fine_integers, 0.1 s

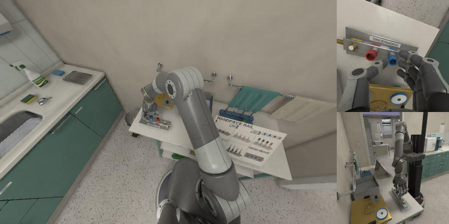R 449 490 107, -1 9 -100, -25 96 9, 27, tips 0 -26 175, 30 24 178, 0 24 178, -30 24 178. Base. Camera 8 180 903, 54 19 -82, 33 -95 0
44902,48993,10741,4033,-31114,-1401,2658,0,-2574,17543,3034,2395,17831,0,2414,17825,-3034,2352,17773,0,0,0

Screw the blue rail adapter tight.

44950,49040,10679,10955,-29088,-1314,2680,0,-2574,17514,3034,2367,17815,0,2462,17777,-3034,2340,17785,2,4,3
